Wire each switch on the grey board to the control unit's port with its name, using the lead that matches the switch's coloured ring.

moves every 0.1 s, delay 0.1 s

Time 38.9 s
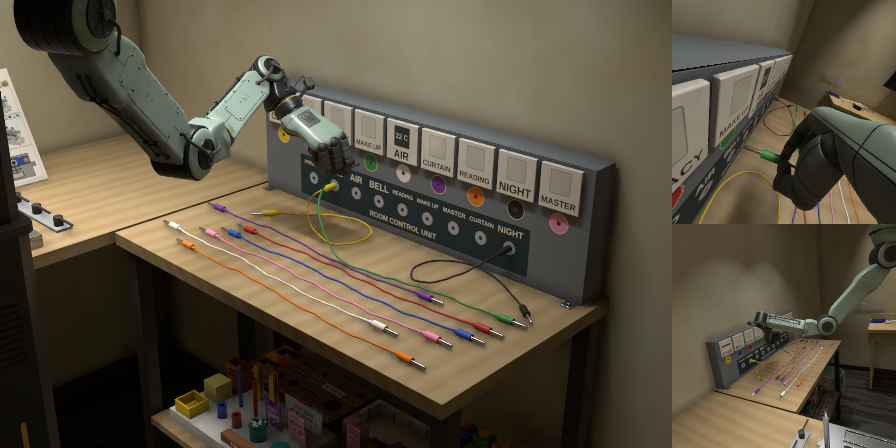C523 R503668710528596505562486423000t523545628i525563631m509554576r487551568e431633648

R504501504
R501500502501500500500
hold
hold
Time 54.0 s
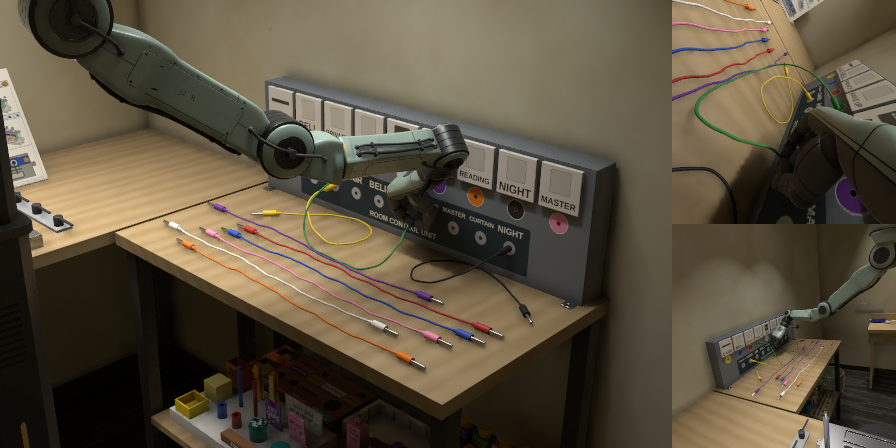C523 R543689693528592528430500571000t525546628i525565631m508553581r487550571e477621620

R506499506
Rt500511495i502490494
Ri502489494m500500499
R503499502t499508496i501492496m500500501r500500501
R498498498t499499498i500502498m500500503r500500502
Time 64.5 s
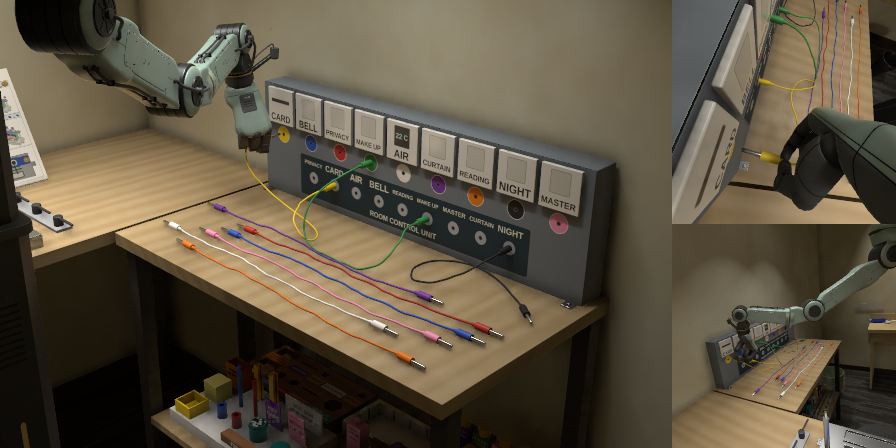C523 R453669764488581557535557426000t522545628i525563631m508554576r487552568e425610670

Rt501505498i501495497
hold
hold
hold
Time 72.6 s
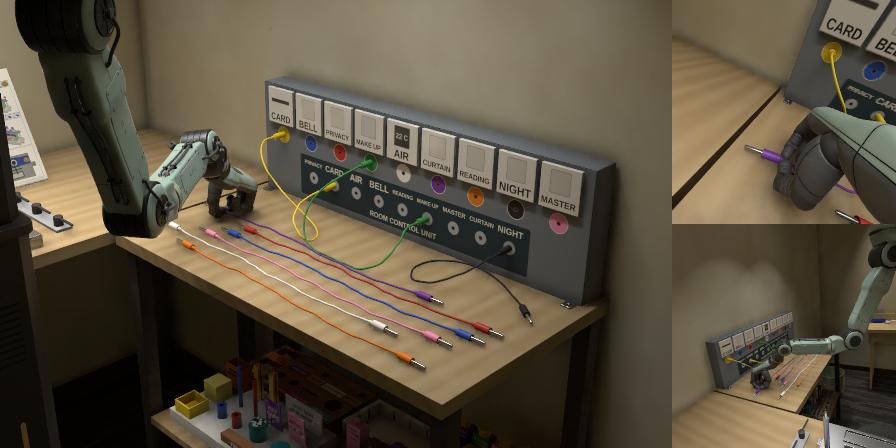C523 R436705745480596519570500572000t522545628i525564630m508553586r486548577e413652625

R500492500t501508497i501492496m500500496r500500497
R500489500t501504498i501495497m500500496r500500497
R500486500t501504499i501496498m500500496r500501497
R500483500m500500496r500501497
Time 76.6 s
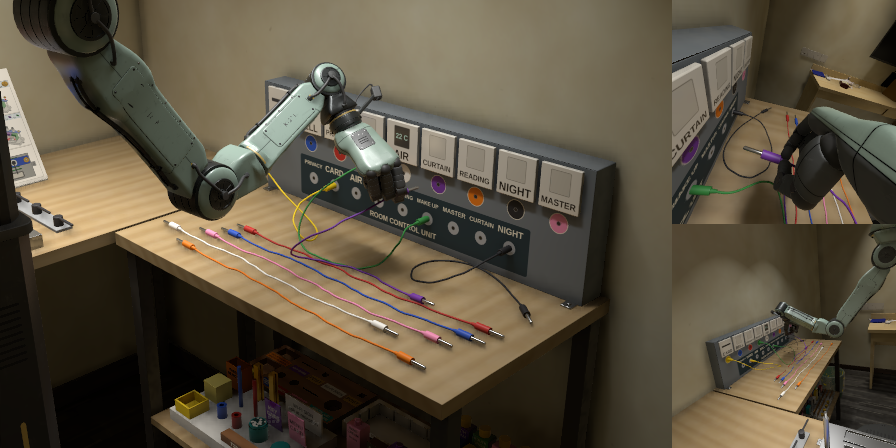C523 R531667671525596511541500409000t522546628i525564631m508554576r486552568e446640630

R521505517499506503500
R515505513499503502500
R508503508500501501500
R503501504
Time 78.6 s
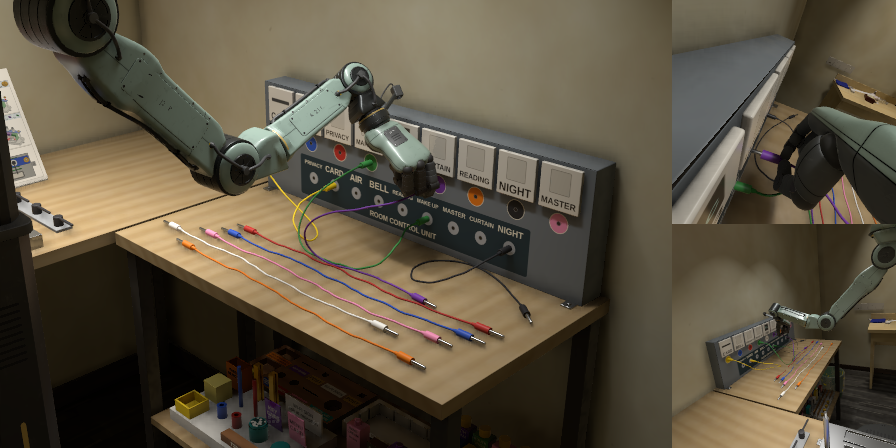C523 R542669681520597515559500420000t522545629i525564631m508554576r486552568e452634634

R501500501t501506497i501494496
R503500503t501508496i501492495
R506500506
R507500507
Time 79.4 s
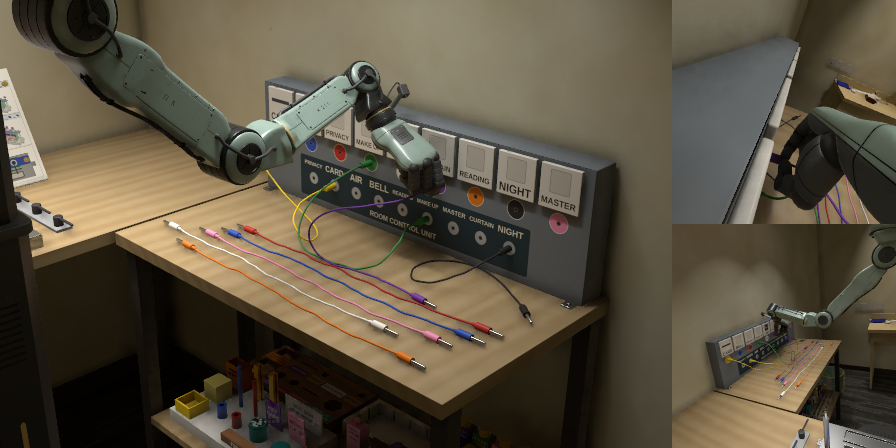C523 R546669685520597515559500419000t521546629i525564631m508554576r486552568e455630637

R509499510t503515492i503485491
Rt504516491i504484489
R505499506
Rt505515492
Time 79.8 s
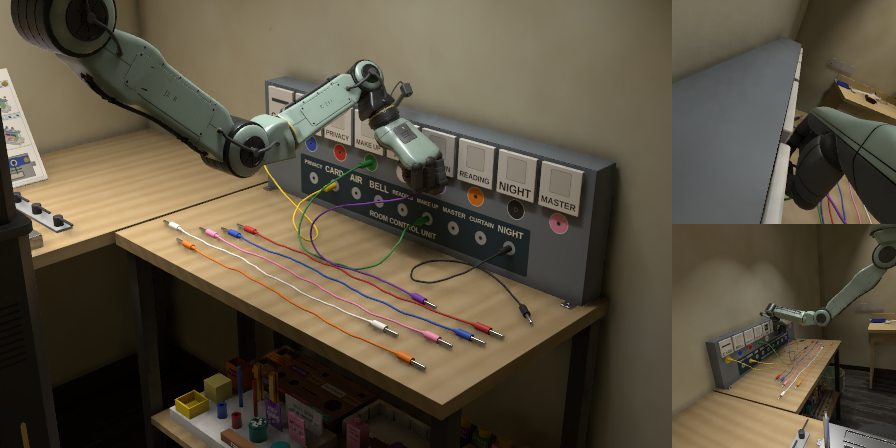C523 R547669686520597515559500419000t519547628i525565632m508554576r486552568e456628639

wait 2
R501499501i504484489
R496499497t504507496i502493494m500500502r500498503
R493496493t503495501i500506498m500499505r500497508
R490492489t502489501i499513499m500499512r500498507
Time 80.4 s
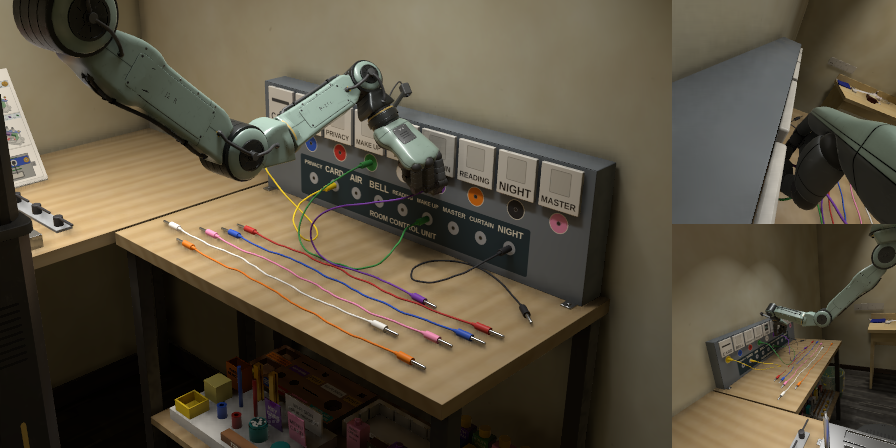C523 R546669686520597515559500419000t522546628i525565631m508554577r486551570e455630637

R489485480499496502500t500488501i498514501r500499507
R491483473497490504500t499492500i498508501m500500507r500499505
R500488467496483506500
R509495462494477508500r500500502
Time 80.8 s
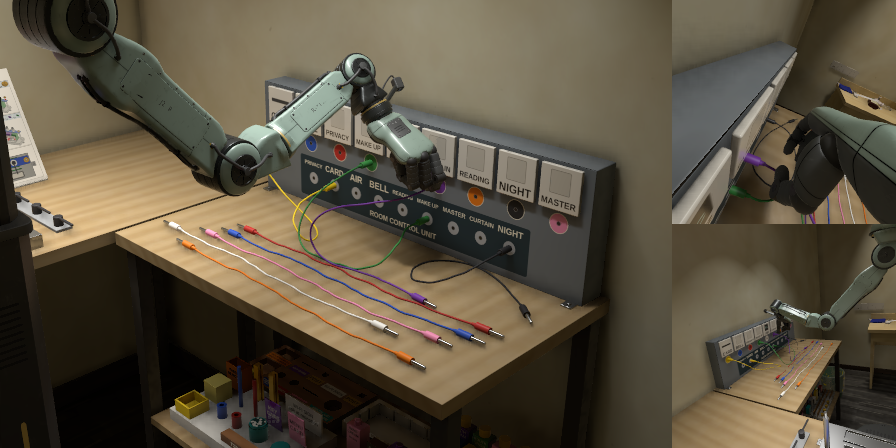C523 R542663676515598514568501426012t522534629i523578631m508552589r486548579e452637629

R513498461492473508500
R514498460492472507500
R514498461491472507500
R514499462490472506500
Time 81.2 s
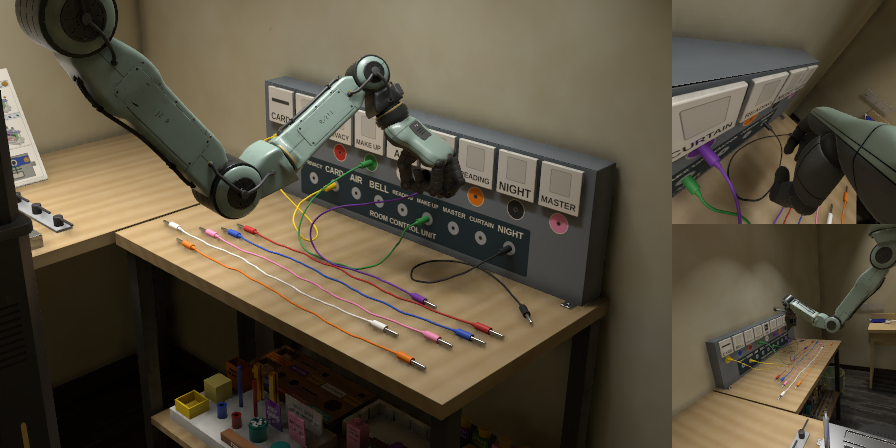C523 R547662661501600508589503454012t522534629i523578631m508552589r486549580e454640620

R515499462489472504500
R515500462489472503500
R514501463489472502500
R514504463489473501500
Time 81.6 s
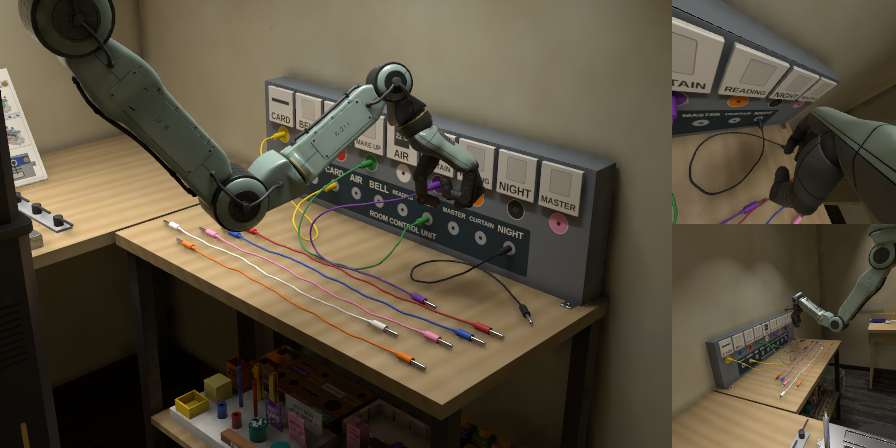C523 R554661641494599488600506500012t522534629i523578631m508552589r486549580e459642609

R513510463488473500500
R513517463488472499500
R513528463489472498500
R512538464490474497500
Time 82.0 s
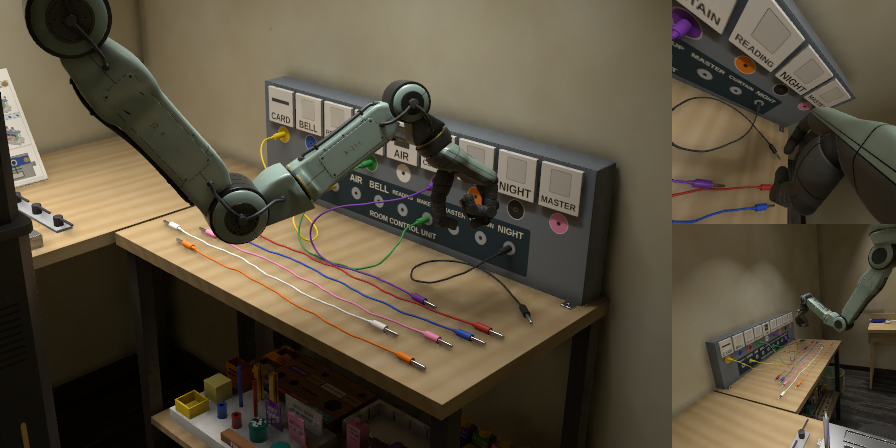C523 R559665626501596471593509535012t522534629i523578631m508552589r486549580e459644602

R510542469492477496500
R508541474493481496500
R505533481495486497500
R504523487497491497500
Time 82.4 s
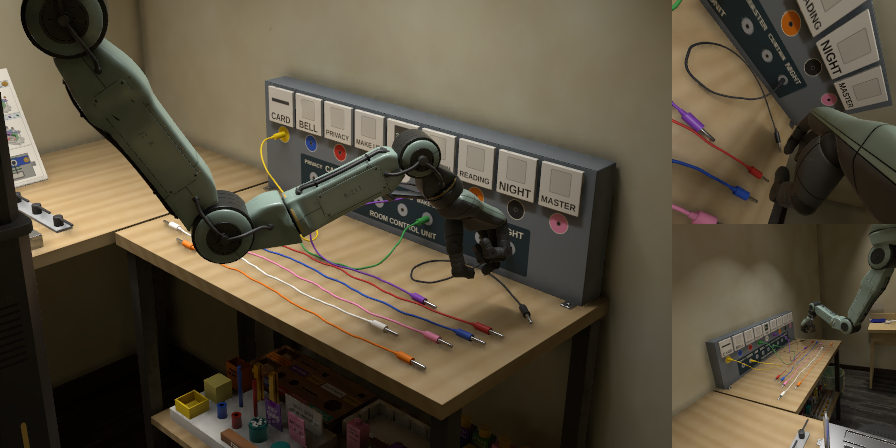C523 R565682611518591462576512564012t522534629i523578631m508552589r486549580e454648594

R502513493498495498500
R500505498
hold
hold
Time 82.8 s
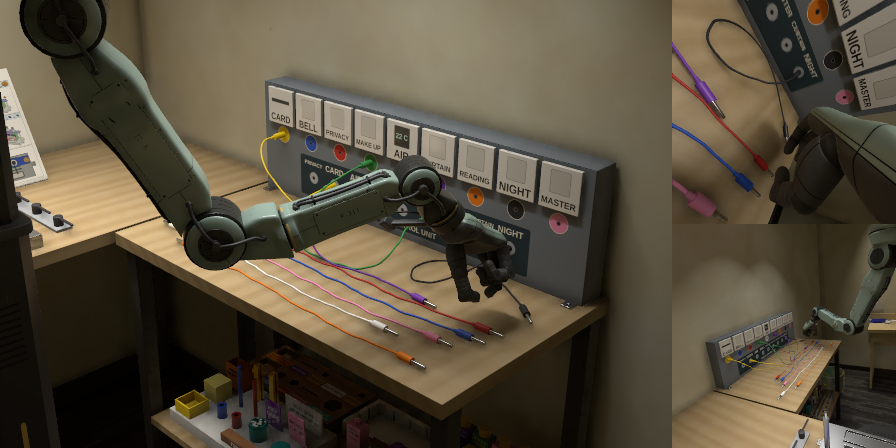C523 R566689608523589461570512570012t522534629i523578631m508552589r486549580e452649592

R500506500500499500500
R500513500
R500519500501498500500
R500522500
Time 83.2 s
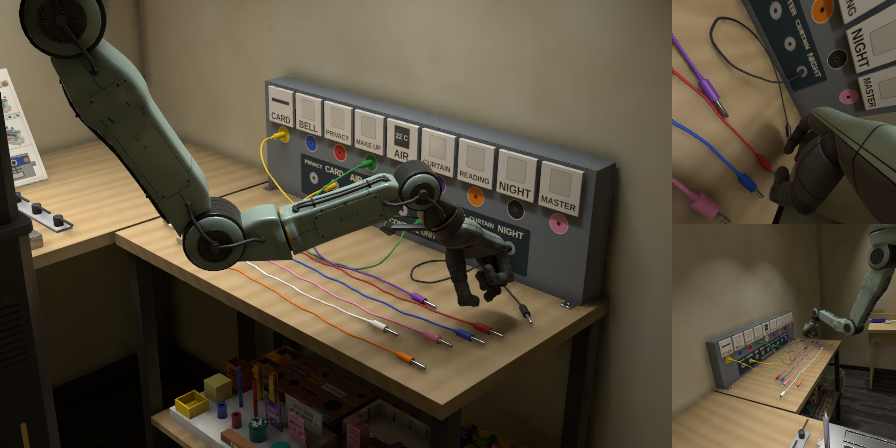C523 R566693608524589461569512571012t522534629i523578631m508552589r486549580e451650591

R499521500500499500500
R499517501
R500511501
R501507501
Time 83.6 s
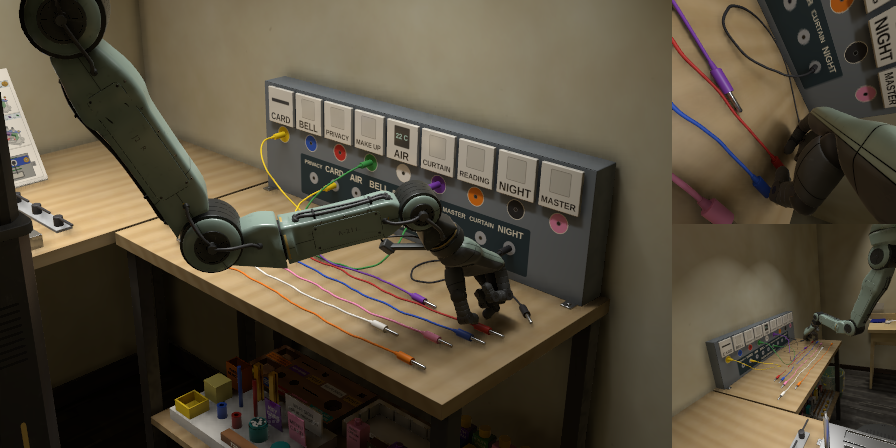C523 R566701608524589462568512572012t522534629i523578631m508552589r486549580e450650591

R503503503502500499500
R506501507503500497500
R508501508505500494500
R507502508507500493500
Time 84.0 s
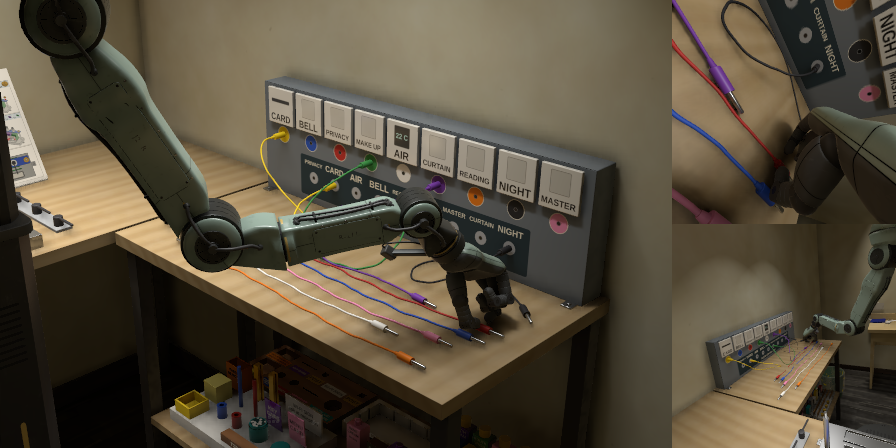C523 R568703609526590464568509572012t522534629i523578631m508552589r486549580e451650591

R504501504505500496500
R501500501t501501500
hold
hold
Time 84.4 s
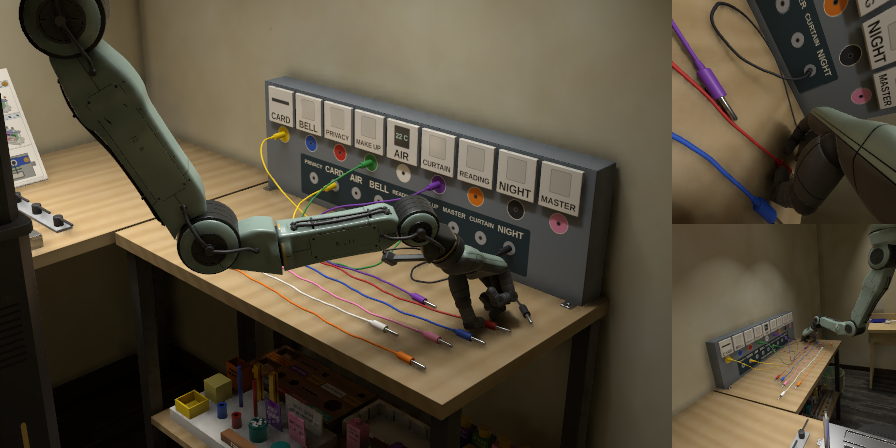C523 R570703612531590470569500573012t522534629i523578631m508552589r486549580e449650591

R495500502500497499500t500503500i500497500
R490500503500495499500t500503499i501496499r500500499
R491502503500496500500t501509496i502491496m500500497r500500496
R494504502t500499500i500499500m500500501r500499500
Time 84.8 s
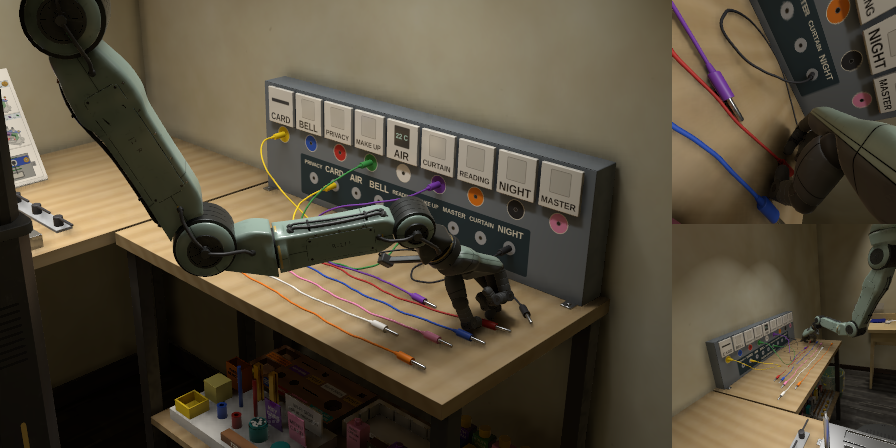C523 R568703613533590471566500575008t522537628i524576630m508552589r486549580e447652590

R497504501500499500500t500498501i500500501m500500501r500500501
Rt499497502i499503502r500500502
Ri499504502
R500501500500500501500i499504502
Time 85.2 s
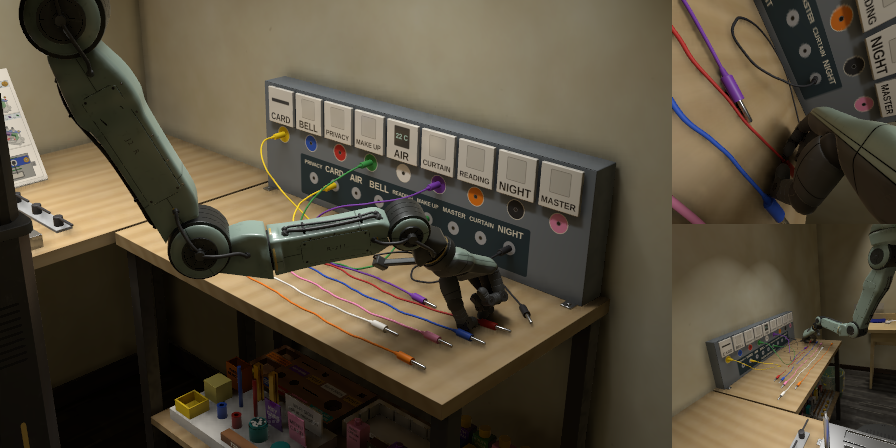C523 R566704613534590472564500577006t522538628i524573629m508552589r486548579e446652590

Ri499504502
hold
R500502500t500502500i500501501
R500502501t500505500i500496501
R499502501
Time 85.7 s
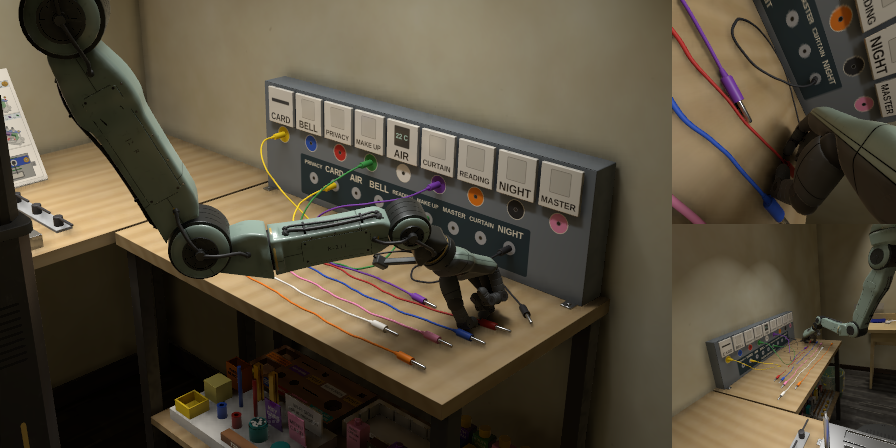C523 R566704613534590472564500577006t522538629i524574630m508552589r486548580e446652590

Rt500504500i500496500
Ri500495500
Rt500502500
Rt500503500i500496501
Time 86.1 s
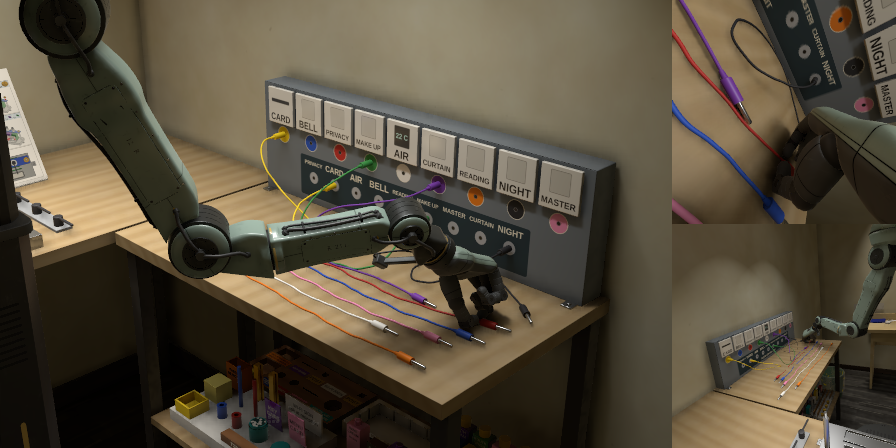C523 R566704614534590472564500577000t522543629i524570630m508552589r486548580e446652590

Rt500503500i500496501
Rt500504500i500496501
Rt500501499i500499499
Rt501505497i501496497m500500498r500500498
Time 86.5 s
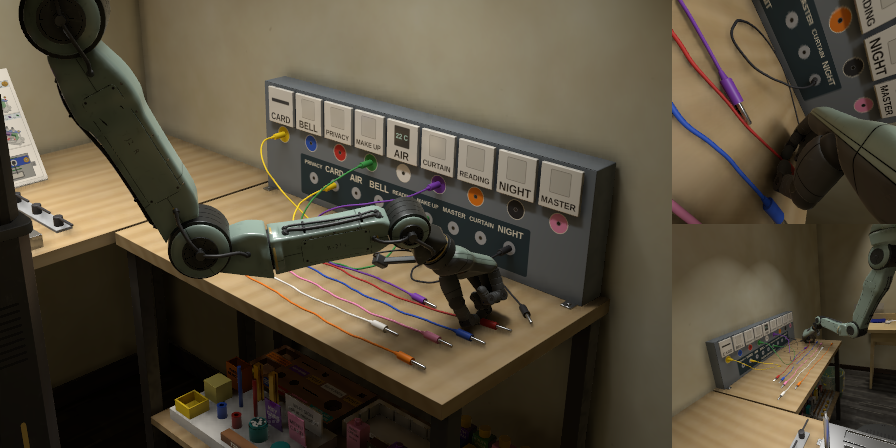C523 R566703614534590472564500577000t522545629i525566631m508552589r486548580e446652590

R500501499t502508495i502492495m500500496r500500496
R500496499t502510495i502490495
R500491500m500500496r500500496
R500487500t501507497i501493497m500500496r500500497
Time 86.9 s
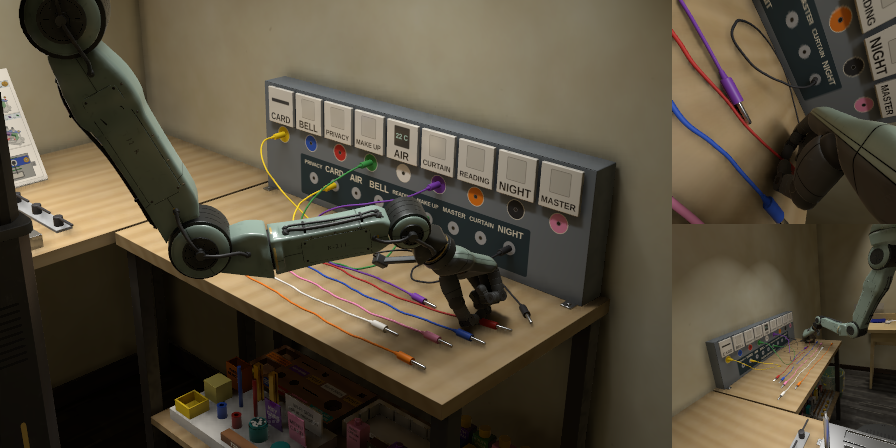C523 R566703613533590472564500577000t522545629i525566630m508552586r486548576e446652590

R500484500t501505498i501495498m500500496r500500497
R500483500m500500496r500501497
R500489500m500500496r500501497
Rm500500496r500501497
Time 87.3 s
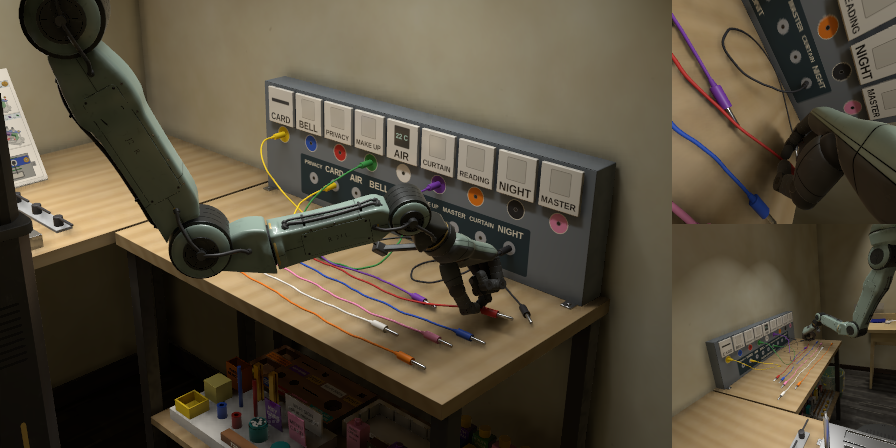C523 R566697613534590472564500577000t522545629i525566631m508553581r486549572e446652590

hold
Rm500501498r500501498
R498499499
R490491497500499500500
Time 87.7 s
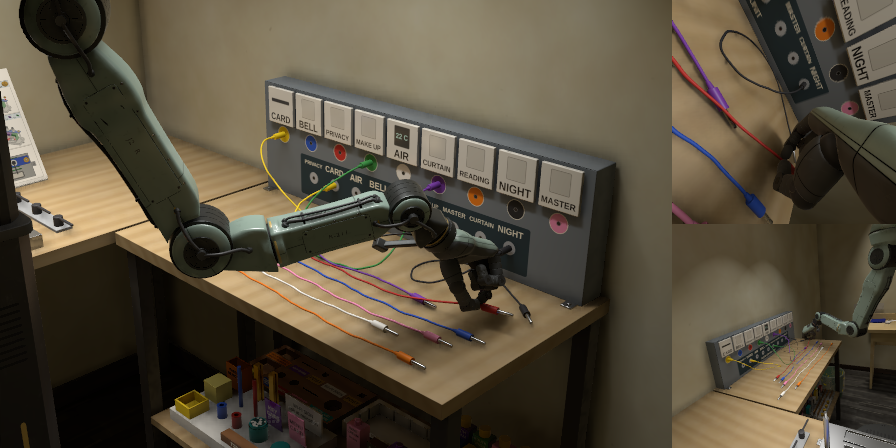C523 R566696613533590472564500577000t522545629i525566631m508553576r486550569e446652590

R480481493500498500500m500501499r500501499
R469471490501497500500t501506497
R461465487501497501500t501507496i501493496
R457462487500496501500t501508496i501492496
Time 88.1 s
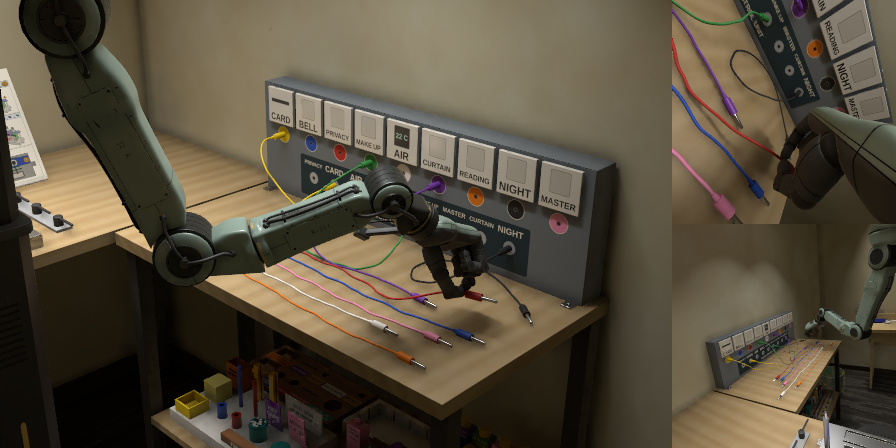C523 R553684609535590474561499579000t522545629i525566631m508554575r486551567e437656587

R456462489500496501500t501509495i501491495
R453464494500495502500t501510495i501490495
R451468501500494502500t502511494i502490494
R449473511500493502500
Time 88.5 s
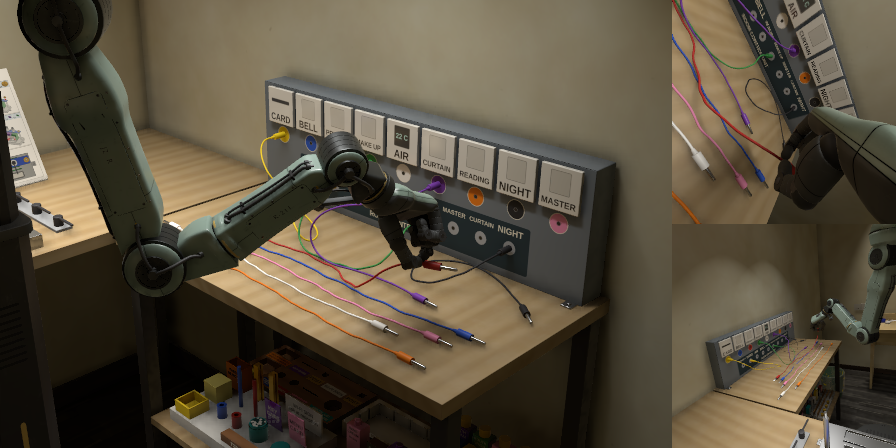C523 R533668607537590478554499584000t521546629i525566631m508554575r486551567e426659586

R448479521500492502500
R450486530500491503500
R453493536500490503500
R456497540501490502500
